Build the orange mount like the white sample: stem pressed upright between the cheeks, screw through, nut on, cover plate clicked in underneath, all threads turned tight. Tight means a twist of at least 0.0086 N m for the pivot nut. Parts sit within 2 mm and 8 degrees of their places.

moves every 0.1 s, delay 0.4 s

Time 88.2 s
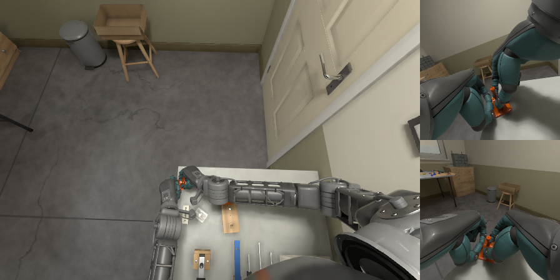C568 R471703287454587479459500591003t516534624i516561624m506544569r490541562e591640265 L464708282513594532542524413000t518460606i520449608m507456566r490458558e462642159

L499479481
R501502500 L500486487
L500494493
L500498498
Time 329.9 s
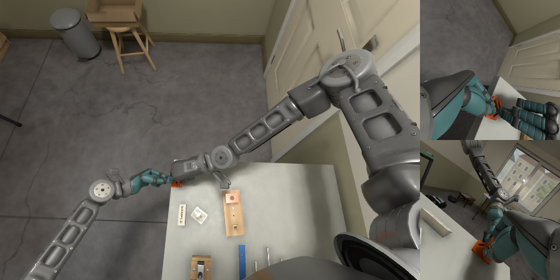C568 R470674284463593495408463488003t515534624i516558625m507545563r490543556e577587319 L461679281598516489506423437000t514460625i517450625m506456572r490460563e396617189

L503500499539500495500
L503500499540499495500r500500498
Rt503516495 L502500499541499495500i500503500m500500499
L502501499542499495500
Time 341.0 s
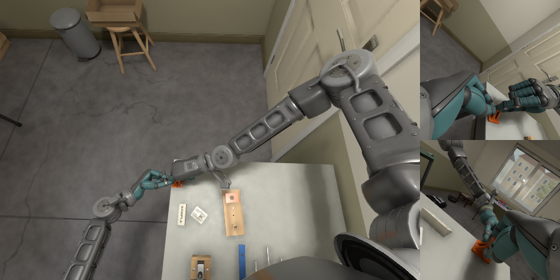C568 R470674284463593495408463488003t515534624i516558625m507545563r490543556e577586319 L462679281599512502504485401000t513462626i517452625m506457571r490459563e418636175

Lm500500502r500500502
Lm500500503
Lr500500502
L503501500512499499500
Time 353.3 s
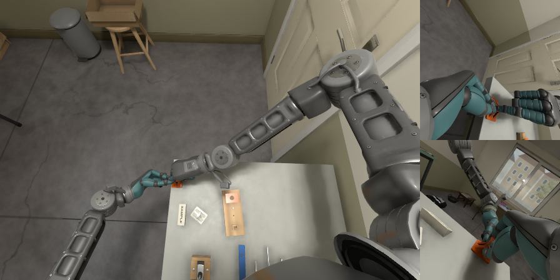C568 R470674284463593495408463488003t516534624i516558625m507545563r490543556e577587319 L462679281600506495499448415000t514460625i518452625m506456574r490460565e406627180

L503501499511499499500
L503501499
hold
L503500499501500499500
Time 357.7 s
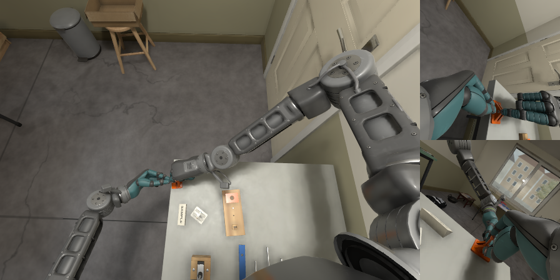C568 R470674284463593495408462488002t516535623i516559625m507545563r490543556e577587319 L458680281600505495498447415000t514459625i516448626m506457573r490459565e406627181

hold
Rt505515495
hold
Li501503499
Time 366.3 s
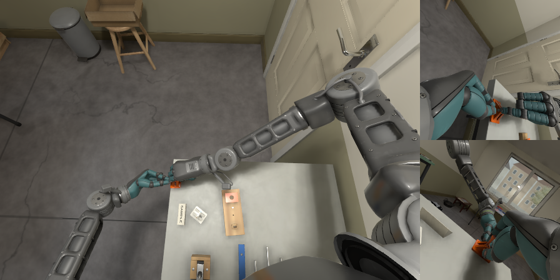C568 R470674284455589495412455488007t515531625i515563626m507544574r490540566e584595315 L458680281600505495498447415000t514462625i517450625m506457573r490459565e406627181

Rm500500497r500500497
Rm500500497 Lt500497499
Rm500500497r500500497
hold
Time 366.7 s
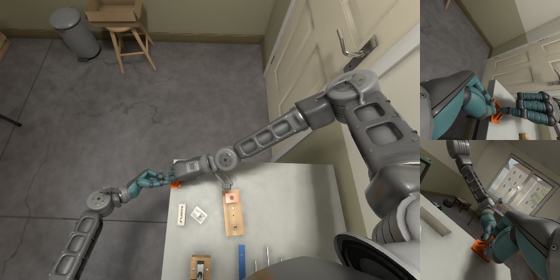C568 R470674284455589495412454488002t515535623i516560625m507544571r490540563e585596314 L458680281600505495498447415000t514462625i517450625m506457573r490459565e406627181

Rt503516495m500500497r500501497
Li500498500
Rm500500497r500501498
Lr500500499
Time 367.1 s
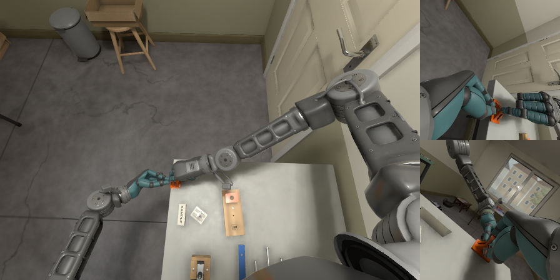C568 R470674284455589495412454488002t515535623i516560625m507544567r490540559e585596314 L458680281600505495498447415000t514462625i517450625m506457573r490459565e406627181

Lt501496499
Rm500501499r500501499
hold
hold
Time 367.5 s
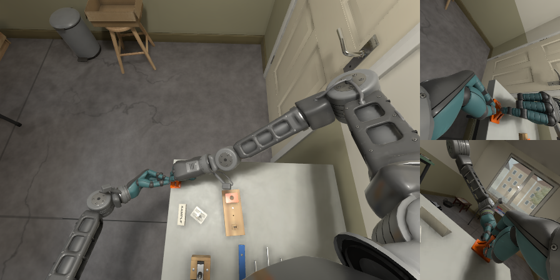C568 R470674284455589495412454488002t515535623i516560625m507544564r490542557e585596314 L458680281600505495498447415000t514462625i517450625m506457573r490459565e406627181

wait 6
Rt504516494
hold
Lt500497499
hold
hold
hold
hold
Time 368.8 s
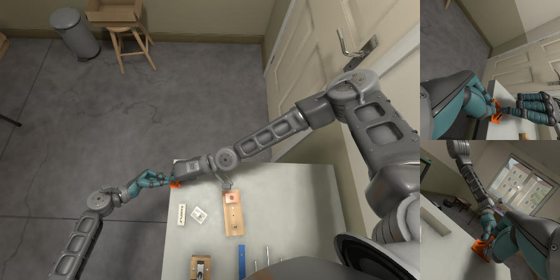C568 R470674284455589495412454488003t515535623i516560625m507545563r490543556e585596314 L458680281600505495498447415000t514462624i517450625m506457573r490459564e406627181

hold
hold
hold
Lt501496499
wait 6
R500503498500502500500 L500499499508500502500i500497500
R500503498500503500500 L500497499516501504500
R500503498499504500500 L500497499519501505500
R500503498499504500500 L500497499519500505500
R500503498500503500500 L499497499519500504500t500497499
R500504498500502499500 L499498499517500504500
Rt506516495 L500499499511500503500
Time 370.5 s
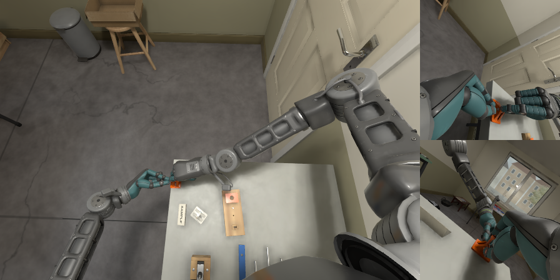C568 R470674284455589497411454490003t515535623i516560625m507545563r490543556e584596315 L458680281599510495499460408000t514462624i518450625m506457573r490459564e407628180

hold
R501503498 L500500499i500498500
hold
hold
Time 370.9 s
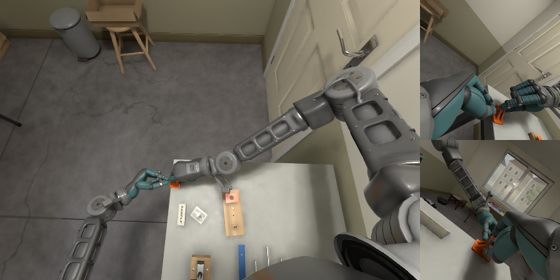C568 R469674284455589498411455494003t515535623i516560625m507545563r490543556e583595315 L458679281598518498501486401000t514462624i518450625m506457573r490459564e413632176

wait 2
Lt501500500i499492502
Lt500513502i498478504
Lt499534502i498458502m500500501r500500501
Lt501544499i499452496
Lt501536497m500500501r500501501
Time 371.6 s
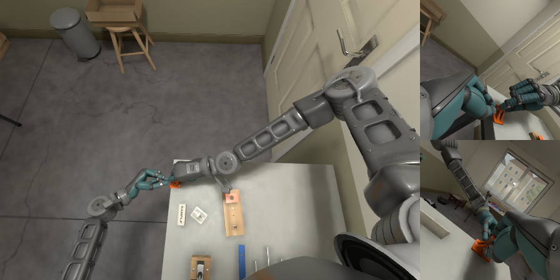C568 R470674284455589499411455494003t515535623i516560625m507545563r490543556e583595315 L458679281598518498501486401000t514462624i518450625m506457573r490459564e413632176

Lt501520496i500483495
Lt500509497r500500501
hold
Lt500502500
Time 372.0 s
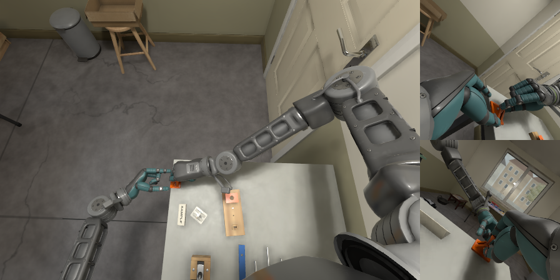C568 R470674284455589499411455494003t515535623i516560625m507545563r490543556e583595315 L458679281598518498501486401044t514492627i516410628m506457574r490459565e413632176

hold
hold
Lt500495502i499503501
L502500499t500485502i499512500
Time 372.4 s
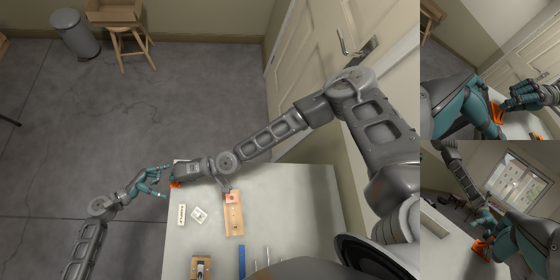C568 R470674284455589499411455494003t515535623i516560625m507545563r490543556e583595315 L458679281598518498501486401070t515512623i516398625m506457574r490460566e413632176

Rt507516494i503484494 L503500499500501501500t500485501
Lt500488501i500509496
L501501500500500501500i500511484
L502501499500500502500t500498497i501511483
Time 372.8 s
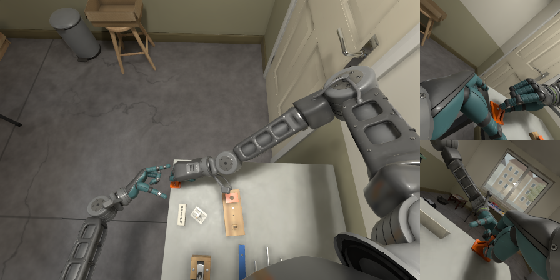C568 R470674284455589499411455494003t515535623i516560625m507545563r490543556e583595315 L458679281598518498501486401070t515512623i516399625m506457574r490460566e413632176

L503501499t500494492i501509488
L502500499t501489483i502510496
L502500499500500501500t501490484i502510499
L502500499t501491490i502512500
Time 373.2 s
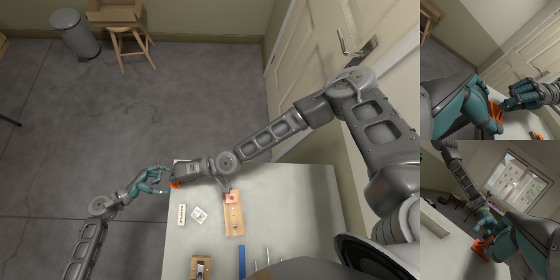C568 R470674284455589499411455494002t516535623i516560625m507545563r490543556e583595315 L458679281598519497500487401045t515496625i515416620m506457574r490460566e413632176

L502500499500500501500t501491496i501512500
L502501500500500501500t501488499i500505500
L502501499500500502500i500505500
L502500499t500491500
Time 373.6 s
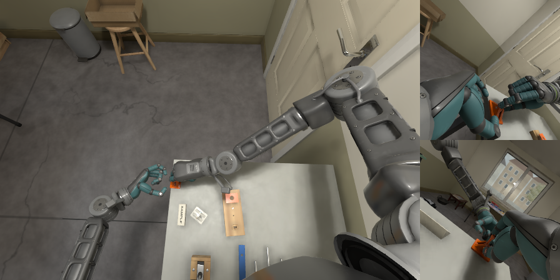C568 R470674284455589499411455494002t516535623i516560625m507545563r490543556e583595315 L459679281598521497500487401027t516485610i517430608m506457574r490460566e412632176

L502500499t500492500
L503501499500500501500t500499500i500502499
Lt501501499i501504498m500500499r500500498
L502500499500501501500t500498500i500501500m500500501r500500499
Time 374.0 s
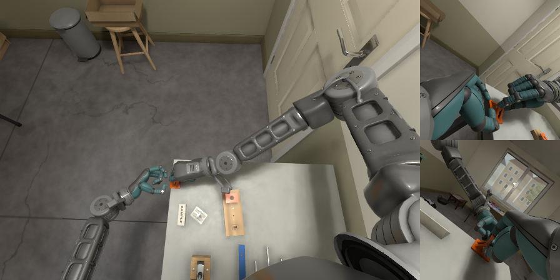C568 R470674284455589499411455494002t516536623i516560625m507545563r490543556e583595315 L460679281597523497500487401009t517472606i518440608m506457574r490460566e412632176

L502500499i500499500m500500501
L502500500500500501500t500500499i500499500r500500501
L502501499500500502500t500498498i500503498m500500499r500500499e496497500
L502501499t500498500i500500501m500499500r500500501
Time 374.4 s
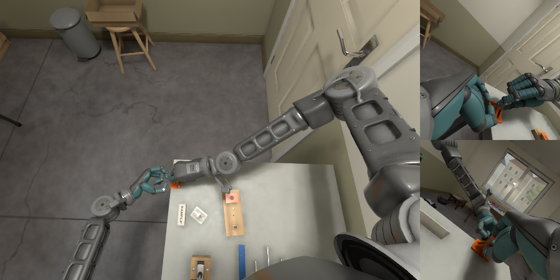C568 R470674284455589499411455494002t516536623i516560625m507545563r490543556e583595315 L461680280597524497500487401003t518468606i519444607m506457573r490460565e412632175

L502500499500500501500t500498500i500501500m500500499r500501500
L502500499500500501500t501496498i501504498m500500497r500500498
L501501499t500500501i500499500m500500501r500500501
Lr500500501
